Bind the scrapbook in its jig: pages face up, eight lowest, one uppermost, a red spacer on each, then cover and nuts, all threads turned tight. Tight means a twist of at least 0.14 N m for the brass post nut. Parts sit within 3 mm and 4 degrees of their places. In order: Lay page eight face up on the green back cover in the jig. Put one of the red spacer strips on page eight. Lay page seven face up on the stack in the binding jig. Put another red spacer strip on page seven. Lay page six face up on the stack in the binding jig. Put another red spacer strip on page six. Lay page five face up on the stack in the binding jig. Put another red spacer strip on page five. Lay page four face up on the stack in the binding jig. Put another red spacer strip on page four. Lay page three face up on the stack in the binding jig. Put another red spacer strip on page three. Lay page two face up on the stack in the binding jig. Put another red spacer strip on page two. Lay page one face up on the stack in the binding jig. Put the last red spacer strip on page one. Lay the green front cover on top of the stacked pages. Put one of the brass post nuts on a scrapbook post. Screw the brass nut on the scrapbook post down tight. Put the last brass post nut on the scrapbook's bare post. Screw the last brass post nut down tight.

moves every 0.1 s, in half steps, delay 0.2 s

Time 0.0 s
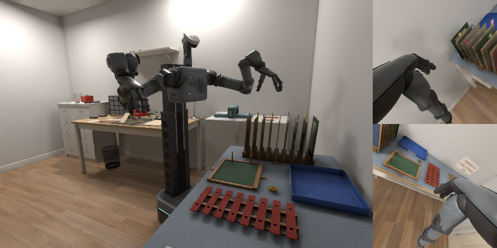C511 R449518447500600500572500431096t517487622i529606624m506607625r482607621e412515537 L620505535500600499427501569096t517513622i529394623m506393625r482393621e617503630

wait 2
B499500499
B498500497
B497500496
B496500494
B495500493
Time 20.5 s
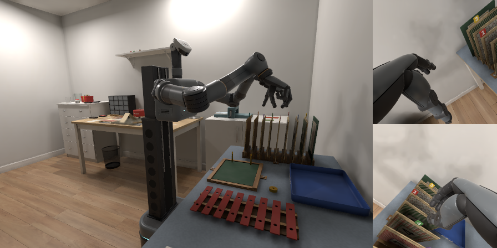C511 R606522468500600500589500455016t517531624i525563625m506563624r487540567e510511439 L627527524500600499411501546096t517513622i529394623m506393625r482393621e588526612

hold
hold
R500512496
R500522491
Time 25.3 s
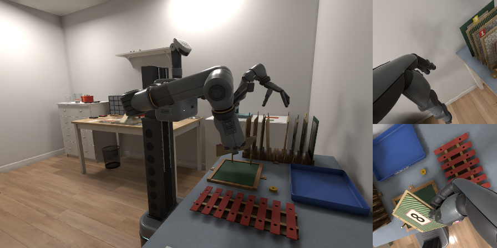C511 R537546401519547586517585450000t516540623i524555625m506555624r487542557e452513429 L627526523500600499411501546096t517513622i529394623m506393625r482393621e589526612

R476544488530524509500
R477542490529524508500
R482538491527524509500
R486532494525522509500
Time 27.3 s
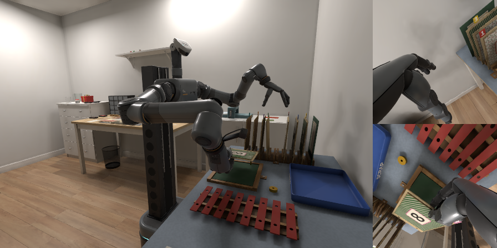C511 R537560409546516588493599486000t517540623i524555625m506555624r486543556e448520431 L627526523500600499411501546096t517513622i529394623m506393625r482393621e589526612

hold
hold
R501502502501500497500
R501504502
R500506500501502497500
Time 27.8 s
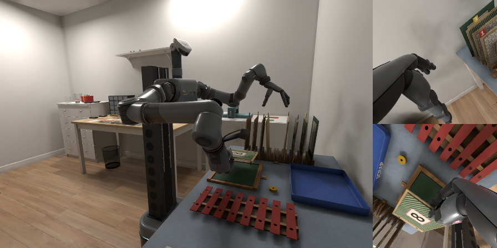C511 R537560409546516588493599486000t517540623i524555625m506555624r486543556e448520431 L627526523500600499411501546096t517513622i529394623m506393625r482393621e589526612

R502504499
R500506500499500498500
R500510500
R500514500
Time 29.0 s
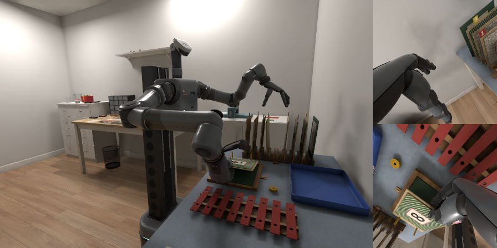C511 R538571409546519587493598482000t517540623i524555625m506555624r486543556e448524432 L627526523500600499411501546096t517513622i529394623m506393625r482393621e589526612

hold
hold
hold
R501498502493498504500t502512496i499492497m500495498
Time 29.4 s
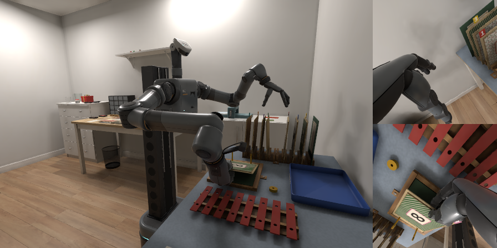C511 R538572410546521586492598481000t517540623i524555625m506555624r486543556e448524432 L627526523500600499411501546096t517513622i529394623m506393625r482393621e589526612

R500496504482498509500t500501500i500499500m500499500
R501496506474500511500t500499500i500501500m500501500
R501496506471500513500t500501500m500500499
R503500505469500514500t500500499m500500499
R503502505467500515500t500501500
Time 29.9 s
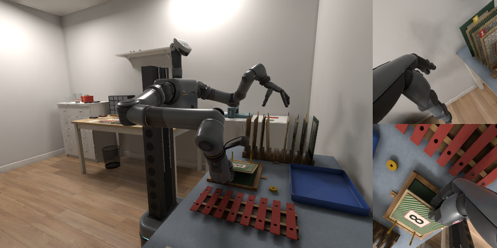C511 R538572410544536582486593467003t517538624i524557625m506557624r486543556e445518432 L627526523500600499411501546096t517513622i529394623m506393625r482393621e589526612

R503502505468500517500t500495500i501505500m500505500r500500501
R501502502468502517500t500496500i500504500m500504500r500499503
R497502495469502514500t500490499i501509499m500510500r500498506
R493500486471500513500t500490500i501508500m500509501r500498506
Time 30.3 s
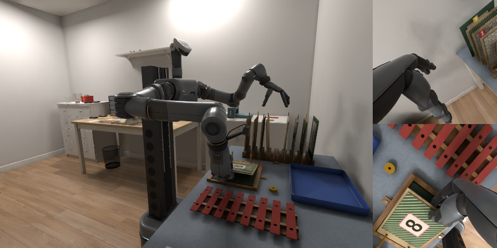C511 R538573410538559571476581446008t517536624i525560625m506560624r486543557e444512432 L627526523500600499411501546096t517513622i529394623m506393625r482393621e589526612

R489498479471498513500t500493500m500506500r500499506
R490494472471498513500i500502500r500499504
R494490467474494511500r500500503
R504484464479486507500r500500502
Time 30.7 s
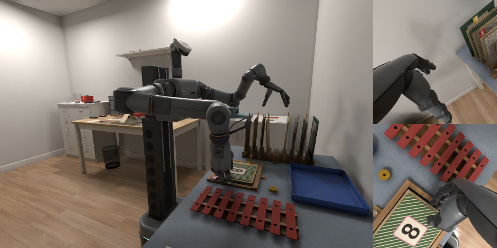C511 R536574406531577556468564430026t517526623i525568625m506569624r487541564e444508431 L627526523500600499411501546096t517513622i529394623m506393625r482393621e589526612

R514482461482476500500
R523480461483470498500
R525480462485468497500
R527484461487466496500
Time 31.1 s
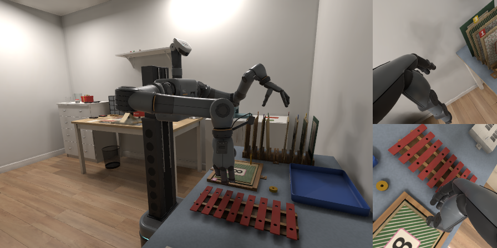C511 R537571398522586547476551417026t516526623i525568625m506569624r487540566e448509430 L627526523500600499411501546096t517513622i529394623m506393625r482393621e589526612

R528492463486466494500
R526496464486466494500
R525500467487466496500
R525502465485466497500
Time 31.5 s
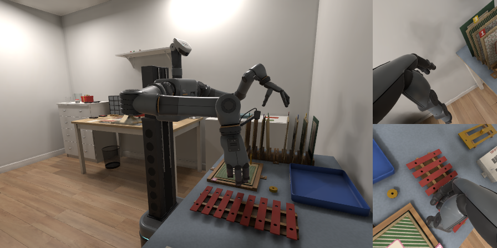C511 R543568390513590542500542409026t516526623i525568625m506569624r487540567e452513429 L627526523500600499411501546096t517513622i529394623m506393625r482393621e589526612

R525504467484466495500
R525502467486466494500
R523504466487468496500
R523502466486466494500
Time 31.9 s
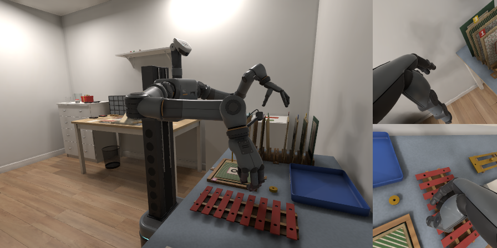C511 R547568383506593535522533408026t516526623i525568625m506569624r487540567e456515429 L627526523500600499411501546096t517513622i529394623m506393625r482393621e589526612

R524504467484466495500
R524502467484466495500
R523504466487466496500
R525502465487466496500
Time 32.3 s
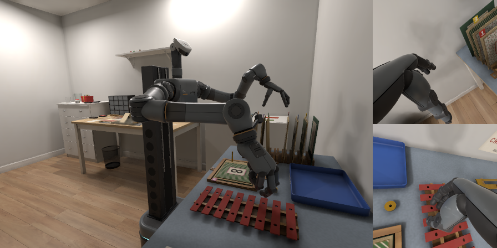C511 R553570374501597525548521415026t516526623i525568625m506569624r487540567e462518428 L627526523500600499411501546096t517513622i529394623m506393625r482393621e589526612

R525502465484466495500
R524504467484466495500
R524504467487466496500
R524502467487466496500
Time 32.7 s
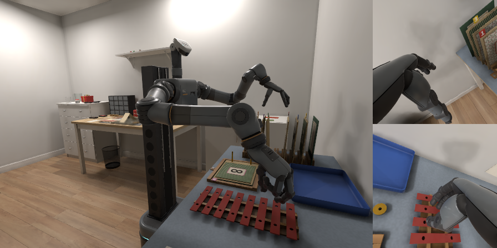C511 R558570366499599514569511429026t516526623i525568625m506569624r487540567e468521428 L627526523500600499411501546096t517513622i529394623m506393625r482393621e589526612

R522502468487468496500
R520502469487470496500
R515502477489478497500
R509500486492486497500
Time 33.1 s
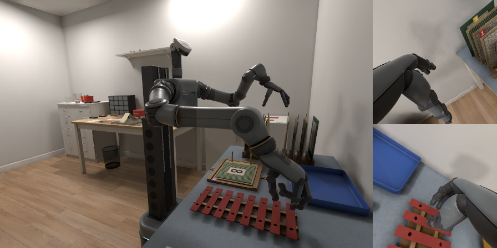C511 R562571359499600505585503447026t516526623i525568625m506569624r487540567e477522429 L627526523500600499411501546096t517513622i529394623m506393625r482393621e589526612

R503500494
hold
R500500500500498500500
hold
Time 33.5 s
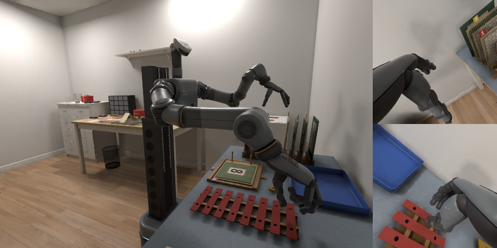C511 R564571356500600500589500455026t516526623i525568625m506569624r487540567e480522430 L627526523500600499411501546096t517513622i529394623m506393625r482393621e589526612

R500498500500500500500
R500500500
R500504500
R500510500
R500512500
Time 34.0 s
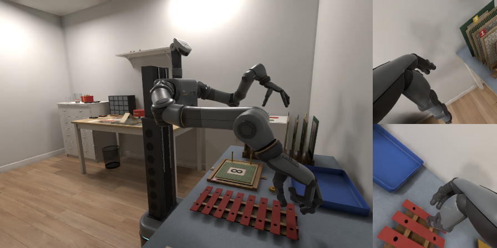C511 R564571356500600500589500455026t516526623i525568625m506569624r487540567e481522430 L627526523500600499411501546096t517513622i529394623m506393625r482393621e589526612

R501512497
R501510497
R502510499
R502510499
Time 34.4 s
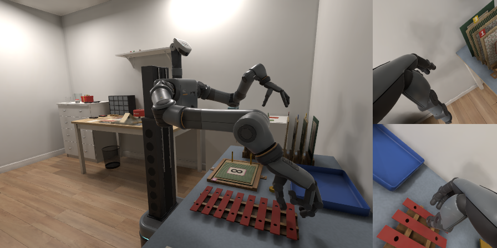C511 R564574355500600500589500455026t516526623i525568625m506569624r487540567e481522430 L627526523500600499411501546096t517513622i529394623m506393625r482393621e589526612

R501510497
R500512500
R498512501
R500510500
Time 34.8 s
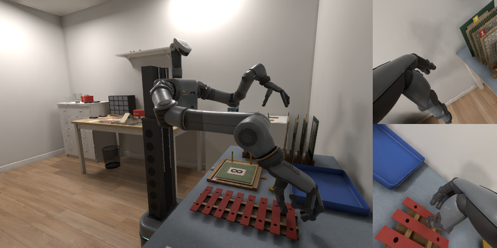C511 R565576355500600500589500455026t516526623i525568625m506569624r487540567e483523430 L627526523500600499411501546096t517513622i529394623m506393625r482393621e589526612

R504508498
R507506496
R509502495
R510500497
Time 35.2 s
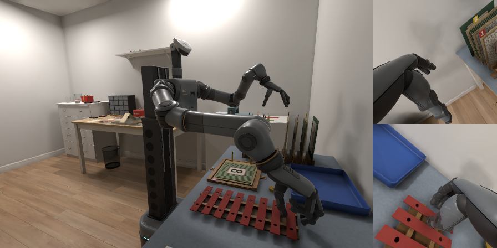C511 R565578355500600500589500455026t516526623i525568625m506569624r487540567e485524431 L627526523500600499411501546096t517513622i529394623m506393625r482393621e589526612

R503500501
R496500502
R494502501
R494504501
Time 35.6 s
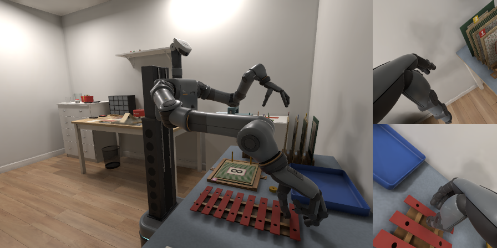C511 R566579354500600500589500455026t516526623i525568625m506569624r487540567e486524431 L627527523500600499411501546096t517513622i529394623m506393625r482393621e589526612

R496504502
R500504500
hold
R501504502
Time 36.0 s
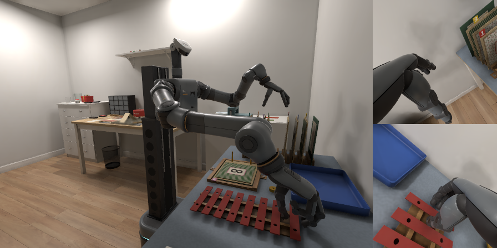C511 R565579355500600500589500455026t516526623i525568625m506569624r487540567e485524431 L627526523500600499411501546096t517513622i529394623m506393625r482393621e589526612

hold
R500504500
hold
R500502500
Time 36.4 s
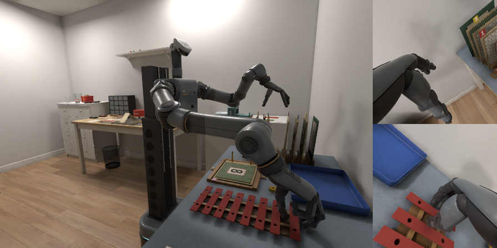C511 R565580355500600500589500455026t516526623i525568625m506569624r487540567e486525431 L627526523500600499411501546096t517513622i529394623m506393625r482393621e589526612

R500504500
R500506500
R500500500
hold
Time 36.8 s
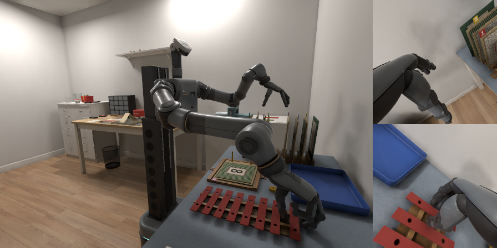C511 R565580355500600500589500455026t516526623i525568625m506569624r487540567e486525431 L627526524500600499411501546096t517513622i529394623m506393625r482393621e589526612

hold
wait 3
Rt500503500i500497500m500497500
R498500501498500501500t500504500i500496500m500496500
Rt500504500i500496500
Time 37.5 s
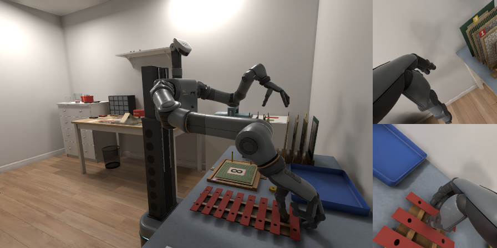C511 R566580355500600500589500455026t517526623i525567625m506568624r487540567e486525431 L627526523500600499411501546096t517513622i529394623m506393625r482393621e589526612

R500498500t500504500i500495500m500496500
R502486504500498500500t500504500i500495500m500496500
R501472511500496500500t500499500i500500499m500496500
R498456526500490500500t501503499i500499499m500500499
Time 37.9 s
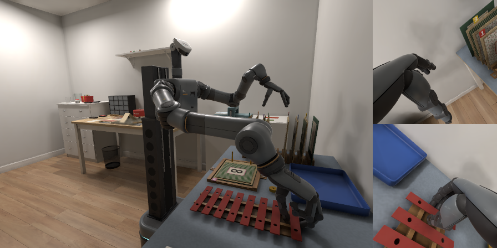C511 R565580355500600500589500455018t517529624i525563625m506564624r487540567e485525431 L627526523500600499411501546096t517513622i529394623m506393625r482393621e589526612

R496446545500482500500t501509498i500497499m500499499r500500498
R495440564502474499500t501514496i499494499m500497498r500500497
R493446578503470501500t501513496i499493498m500495498
R495460590501466502500i499492498m500494498r500500497
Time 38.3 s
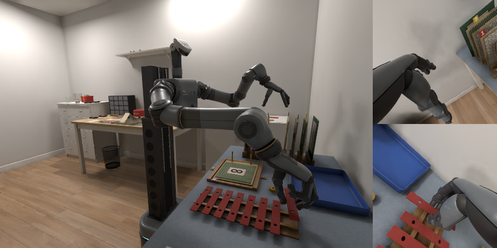C511 R565569364500600499594500467016t517531623i525563625m506564624r487541565e475522429 L627526523500600499411501546096t517513622i529394623m506393625r482393621e589526612

R495476599500466500500r500500497
R492488603502466499500
R493496607503466501500r500500497e455486501
R494500607503466501500
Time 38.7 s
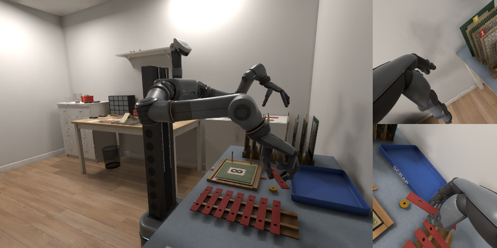C511 R564563384500600499600500491016t516531623i525562625m506563624r487541561e463520429 L627526523500600499411501546096t517513622i529394623m506393625r482393621e589526612

R494502607503466501500
R494500602502464499500r500501498
R494500598502464499500
R493500591503464501500
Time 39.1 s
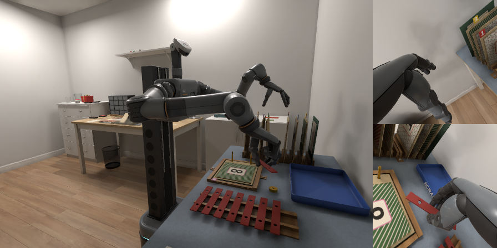C511 R563563406500600499599500516016t516531623i525562625m506563624r487541559e456518429 L627526523500600499411501546096t517513622i529394623m506393625r482393621e589526612

R495498586503464501500r500501498
R496500583502462499500
R496500579502462499500
R497500572501464502500
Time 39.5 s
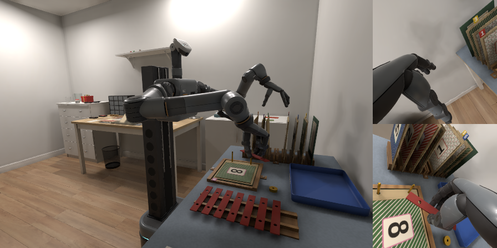C511 R562563425500600499591500542016t516531623i525562625m506563624r487542557e454518430 L627526523500600499411501546096t517513622i529394623m506393625r482393621e589526612

R497500564501464502500
R497500555502462499500
R498498548502462499500
R498500544500464500500
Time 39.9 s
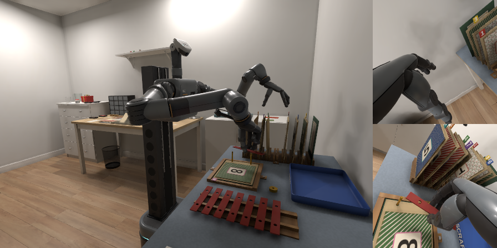C511 R562563440500600499576500565016t516531623i525562625m506563624r486542556e457521430 L627526523500600499411501546096t517513622i529394623m506393625r482393621e589526612

R499502541500464500500
R498506535501466502500
R499508528501468502500
R498508519500476500500e518504500
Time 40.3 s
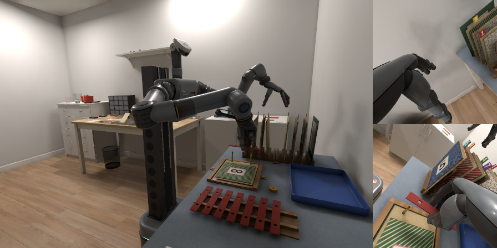C511 R561563448500600499556501583016t516531623i525562625m506563624r486542556e463524430 L627526523500600499411501546096t517513622i529394623m506393625r482393621e589526612

R499506512500486500500
R499502503500494500500
hold
hold
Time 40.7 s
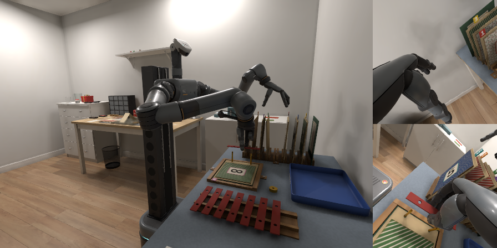C511 R561565451500600499545501589016t516531623i525562625m506563624r486542556e466525430 L627526523500600499411501546096t517513622i529394623m506393625r482393621e589526612

hold
R498502501
R496504497
R495504496503500501500
R496504493
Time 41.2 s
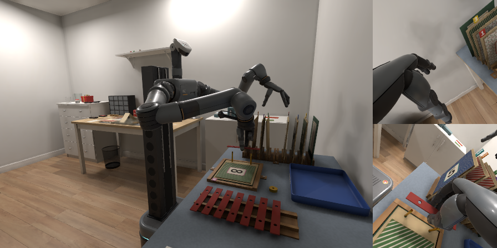C511 R561565451500600500545501590016t516531623i525562625m506563624r486542556e466525430 L627526523500600499411501546096t517513622i529394623m506393625r482393621e589526612

R495506491502502499500
R494506492502502499500
R494506492
R494504492503500501500
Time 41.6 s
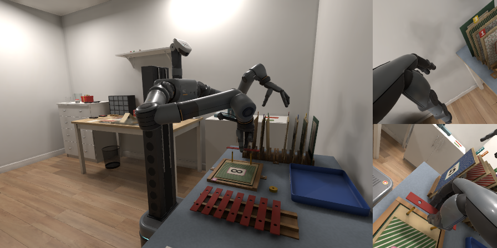C511 R560566449500600502545499589016t516531623i525562625m506563624r486542556e464525430 L627526523500600499411501546096t517513622i529394623m506393625r482393621e589526612

R496506493
R496506493
R495508496500502500500
R497508499
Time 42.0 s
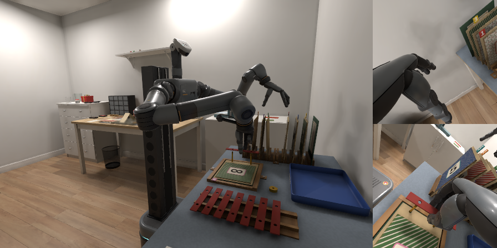C511 R559568448499600503545498589016t516531623i525562625m506563624r486542556e464526430 L627526523500600499411501546096t517513622i529394623m506393625r482393621e589526612

R498510501
R500512500498500501500
R500512500
R500510500
